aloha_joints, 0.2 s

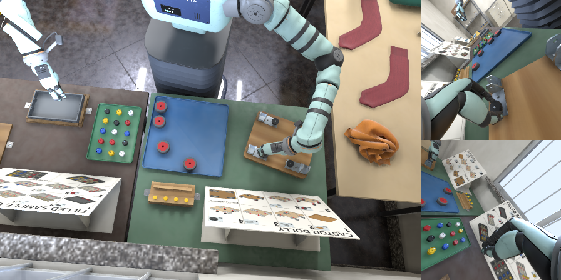R joints 47 103 -43 124 104 -35 13, 470 -298 219, 14 10 -98, 81 57 17, 0, tips 12 34 104, 18 42 105, 4 41 105. L joints 18 70 -14 89 128 -81 -47, 438 401 38, 0 0 -100, -32 95 0, 11, tips 13 -24 104, 13 -57 105, 5 -37 57. Torso joints 209. Base. Camera 794 206 1065, -33 -2 -94, -22 97 6
[0.308, 1.222, -0.243, 1.562, 2.231, -1.414, -0.827, 0.13, 0.013, -0.024, 0.104, 0.013, -0.057, 0.105, 0.005, -0.037, 0.057, 0.827, 1.806, -0.743, 2.156, 1.823, -0.617, 0.229, 0.00, 0.012, 0.034, 0.104, 0.018, 0.042, 0.105, 0.004, 0.041, 0.105, 0.209, 0.000, 0.000, 0.000]

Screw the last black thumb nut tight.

[0.526, 1.164, -0.384, 1.380, 2.434, -1.836, -1.071, 0.00, 0.013, -0.028, 0.103, 0.013, -0.051, 0.104, 0.005, -0.037, 0.055, 0.826, 1.808, -0.743, 2.156, 1.826, -0.615, 0.226, 0.00, 0.013, 0.038, 0.103, 0.017, 0.039, 0.105, 0.004, 0.040, 0.105, 0.209, 0.000, 0.000, 0.000]
